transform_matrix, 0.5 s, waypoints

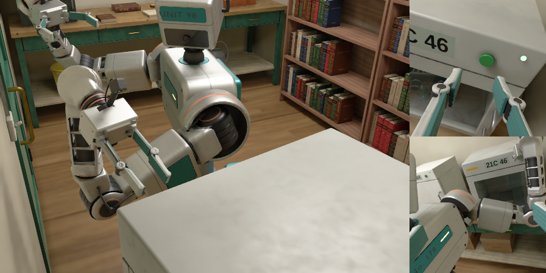R 402 -47 1459, -50 84 -19, 86 50 -8, 144. L 296 651 1350, -40 81 -44, 90 44 0, 48. Camera 379 1318 1801, -24 -84 -48, -96 27 0
right matrix: -0.028 0.864 -0.503 0.402 0.203 0.497 0.844 -0.047 0.979 -0.079 -0.189 1.459; gripper: 0.144
left matrix: -0.194 0.896 -0.398 0.296 0.392 0.443 0.806 0.651 0.899 0.000 -0.438 1.350; gripper: 0.048

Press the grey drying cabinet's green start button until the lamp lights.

right matrix: -0.028 0.864 -0.502 0.402 0.203 0.497 0.844 -0.047 0.979 -0.078 -0.189 1.459
left matrix: -0.195 0.896 -0.399 0.303 0.392 0.444 0.806 0.628 0.899 0.001 -0.438 1.362; gripper: 0.134
